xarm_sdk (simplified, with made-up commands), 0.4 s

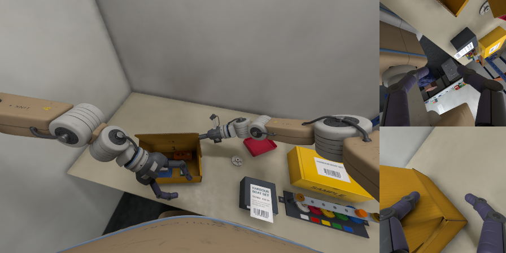R 465 -16 93, 13 84 -52, 58 -49 -65, 79, tips 0 -48 146, 0 47 147. L 215 27 212, -20 -67 -71, 64 -64 42, 49, tips 0 33 146, 0 -33 147. Base. Head 0 52. Camera 93 1 661, 62 0 -79, 0 -100 0
right.set_servo_cartesian([465.4, -16.2, 93.0, -128.7, -33.2, 15.2])
right.set_gripper_position(534)
right.move_thumb(0.0, -48.5, 146.2)
right.move_index(0.0, 47.4, 146.9)
left.set_servo_cartesian([215.5, 27.2, 211.7, 149.4, 34.1, 26.9])
left.set_gripper_position(333)
left.move_thumb(0.0, 33.5, 146.3)
left.move_index(0.0, -32.5, 146.7)
base.move(0.0, 0.0, 0.0)
head.move(0.1, 51.6)

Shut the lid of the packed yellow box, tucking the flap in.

right.set_servo_cartesian([490.6, -23.1, 92.3, -128.7, -33.2, 15.0])
right.set_gripper_position(537)
right.move_thumb(0.0, -48.6, 146.3)
right.move_index(0.0, 47.3, 146.8)
left.set_servo_cartesian([215.8, 27.3, 211.5, 149.3, 34.1, 26.9])
left.set_gripper_position(338)
left.move_thumb(0.0, 33.1, 146.3)
left.move_index(0.0, -32.9, 146.8)
base.move(-23.4, 6.6, 0.0)
